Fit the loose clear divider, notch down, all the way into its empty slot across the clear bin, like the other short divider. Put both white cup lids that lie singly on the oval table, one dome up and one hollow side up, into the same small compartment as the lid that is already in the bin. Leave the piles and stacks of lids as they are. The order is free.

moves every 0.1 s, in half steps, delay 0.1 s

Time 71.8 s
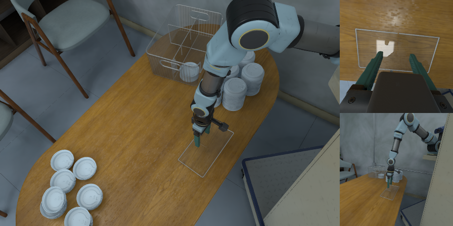C557 R513762385500600500558500581060e536611379

R504542499500502500500
R504550499
R502546500
R502532500
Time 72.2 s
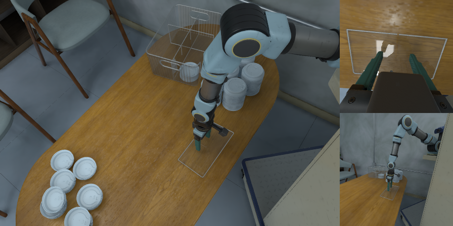C557 R513772385500600500559500581060e533620381

R502518500
R506508497
R519508491500500500500
R536508483
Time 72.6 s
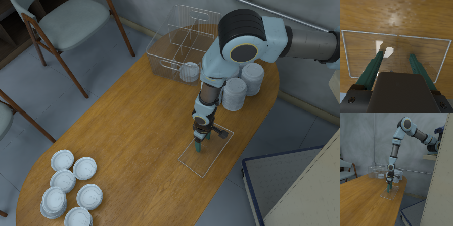C557 R514773385500600501559500581060e533621380

R551508474
R560508471
R565508472
R567508478
